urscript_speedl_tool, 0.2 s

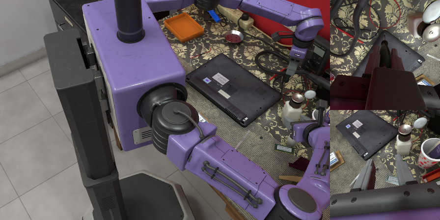R 405 918 697, -9 58 81, 99 0 10, 42. L 453 934 944, 0 100 -1, -41 -1 -91, 23. Base. Camera 1096, 0 78 63, 100 1 0

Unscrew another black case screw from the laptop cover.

speedl(in_tool([0.000, 0.000, 0.000, 0.00, 0.00, 0.00]), a=5) # right
rq_move(141) # right
speedl(in_tool([-0.001, 0.015, -0.002, 0.00, -0.01, 2.19]), a=5) # left
rq_move(254) # left
set_base([0.000, 0.000, 0.00])
